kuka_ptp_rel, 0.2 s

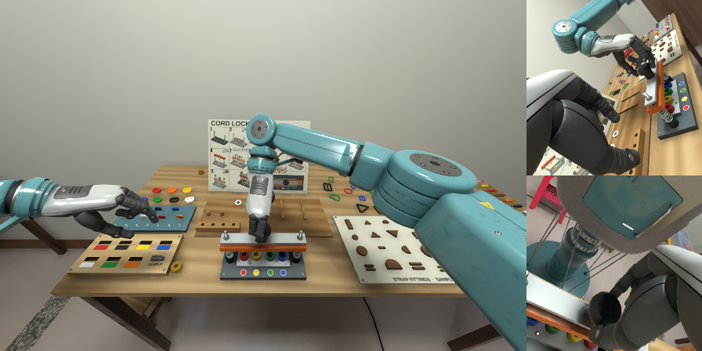R joints 103 3 -86 62 125 -104 -103, 465 2 152, 0 0 -100, -98 22 0, 25, tips 15 19 124, 15 73 125, 7 44 74. L joints 119 89 -102 122 132 -46 -48, 435 254 202, 15 -34 -93, -39 84 -37, 25, tips 15 -19 125, 16 -74 126, 6 -44 74. Torso joints 208. Base. Head 0 35. Camera 199 0 497, 81 0 -58, 0 -100 0

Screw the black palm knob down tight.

R: PTP_REL {A1 0.23, A2 3.26, A3 -0.65, A4 4.17, A5 1.36, A6 5.47, A7 6.71}
R: GRIP(7.5)
R: SET_thumb({thumb_x 0.6, thumb_y 19.8, thumb_z -3.9})
R: SET_index({index_x 1.5, index_y -19.2, index_z -3.9})
R: SET_middle({middle_x 0.0, middle_y 0.1, middle_z -2.6})
L: PTP_REL {A1 -0.09, A2 -0.06, A3 -0.09, A4 0.02, A5 -0.07, A6 0.14, A7 -0.02}
L: GRIP(25.0)
